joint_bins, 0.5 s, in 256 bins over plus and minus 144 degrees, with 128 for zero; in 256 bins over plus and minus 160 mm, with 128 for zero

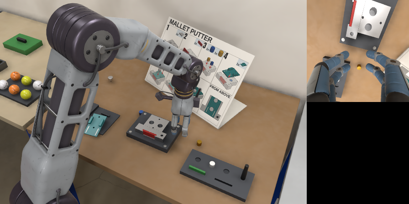R joints 18 21 110 0 49 -34, 778 -153 85, -1 0 -100, 96 28 -1, 39, tips 18 -28 147, 18 28 147, -18 28 147, -18 -28 147. Torso joints 332. Base. Camera 108 -421 842, 65 36 -67, 48 -88 -1

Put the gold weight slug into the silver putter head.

133 135 121 128 128 112 81 128 128 128 128 128 128 128 128 128 128 128 128 128 128 128 128
